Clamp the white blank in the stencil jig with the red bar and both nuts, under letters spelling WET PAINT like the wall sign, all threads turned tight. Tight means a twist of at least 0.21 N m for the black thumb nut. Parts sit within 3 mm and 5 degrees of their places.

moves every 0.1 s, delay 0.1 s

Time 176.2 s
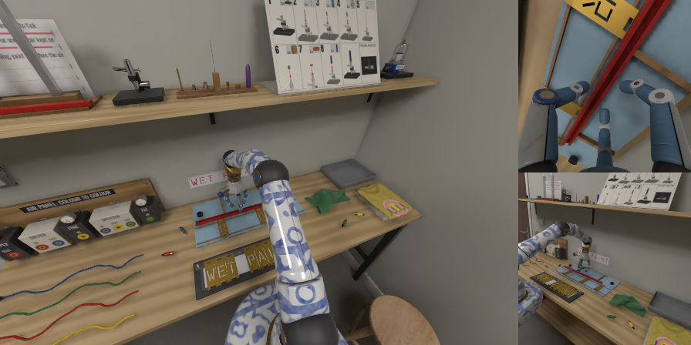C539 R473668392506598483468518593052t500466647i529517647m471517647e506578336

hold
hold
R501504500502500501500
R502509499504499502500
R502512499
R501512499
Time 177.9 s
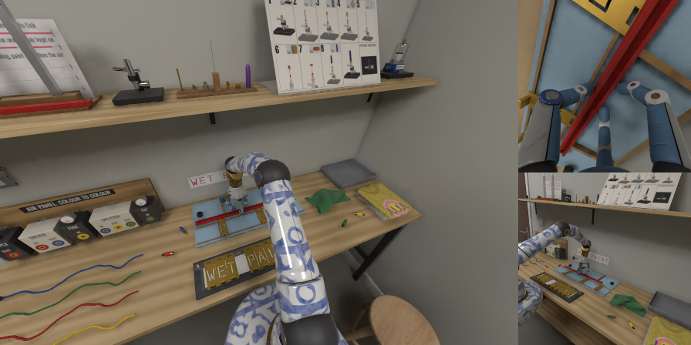C539 R473675392504599487466514593041t500473647i525514647m475514647e507578337

Ri496497500m504497500
Ri496497500m500499500
Ri495497500
Ri495497500
Ri495496500
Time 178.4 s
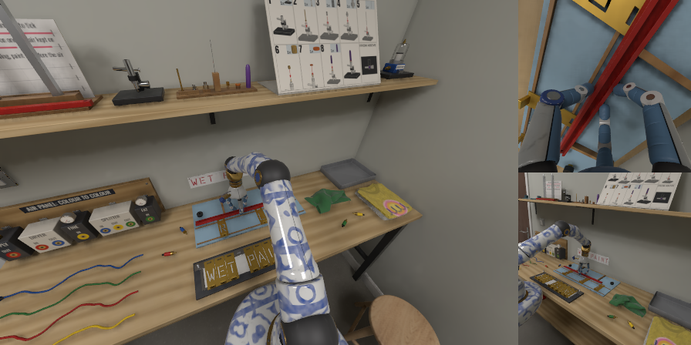C539 R473675392504599487466514593033t500473647i520512647m479512647e507578337

Ri494496499
Ri494495499
Ri493495499
Ri494495499
Ri493495499
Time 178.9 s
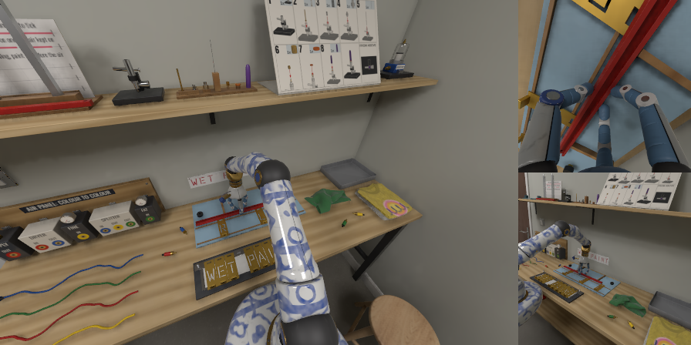C539 R473675392504599487467514593031t500473647i515510648m479512647e507578337

Rt500501499i493494498
Ri492494498
Ri492494498
Ri492494498
Rt500505498i493494495m506497498
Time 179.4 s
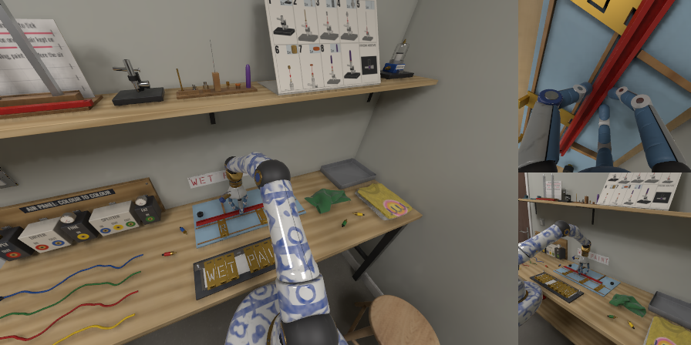C539 R473675392504599487466514593028t500471647i510508649m479512647e507578337

Rt500510497i489491492m511494496
Rt500513495i485489488m514492493
Ri487489490
Rt500513496i489488492m506496497
Ri492488494m502497499
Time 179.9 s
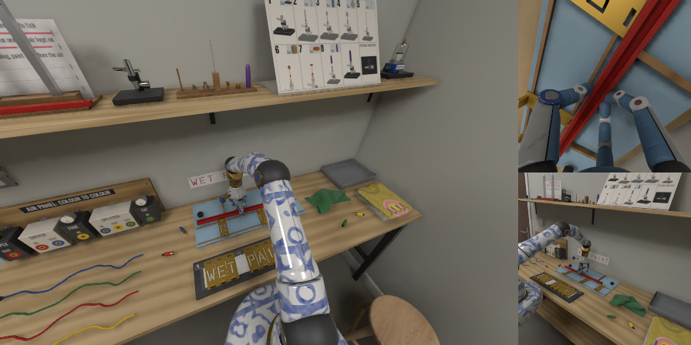C539 R473675392504599487466514593017t500472646i503507645m489507643e507578337

Ri493488494
hold
hold
R500498500
R500497500t500513495i493487493m502495499
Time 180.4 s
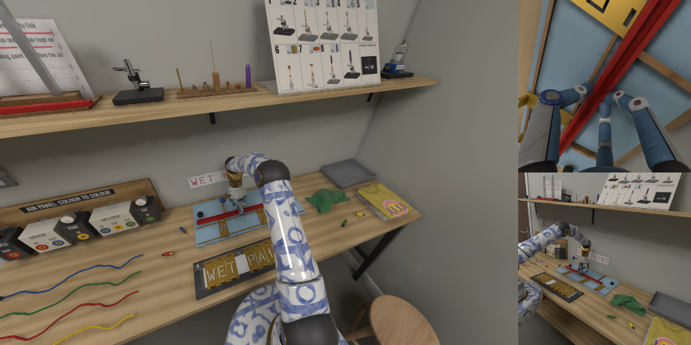C539 R473675392504599487466514593017t500472647i503507646m489508643e507578337

R500494500502500500500
R500492500504500501500
R500490501507500503500i494486493
R500490501511499504500
R499490501513498505500
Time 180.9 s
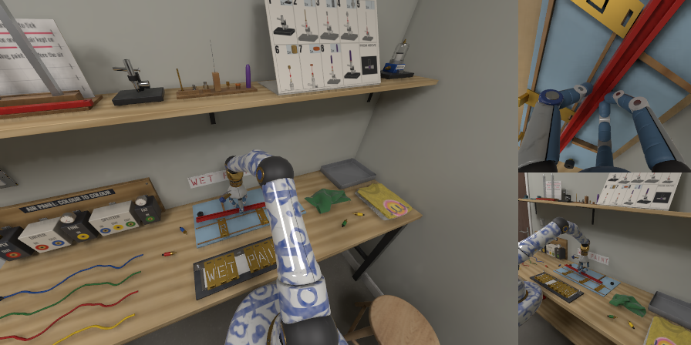C539 R473672392502600493466507594017t500472647i503507645m488507644e509573334

R500492501512498505500i495486494
R500495502510499504500
R500496501508499503500
Rt500515494i497486494m502497498
hold
